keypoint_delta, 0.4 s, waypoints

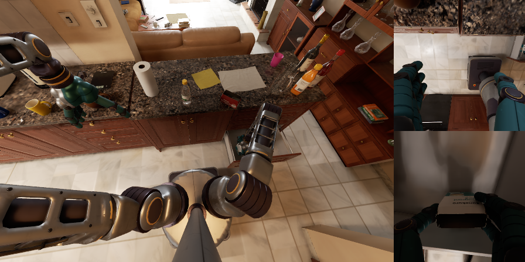R 503 1407 511, 7 100 1, 29 -1 -96, 115, tips 0 -68 232, 37 54 234, 0 75 235, -37 50 233. L -492 577 382, 0 100 0, 99 0 12, 202, tips 0 120 232, 37 -117 234, 0 -117 234, -37 -117 234. Camera 1715, 0 89 46, 100 0 0

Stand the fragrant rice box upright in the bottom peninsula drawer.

R500487499492500532509500471t500484500i500533499m500516499r500531501 L500500500500500500500500500
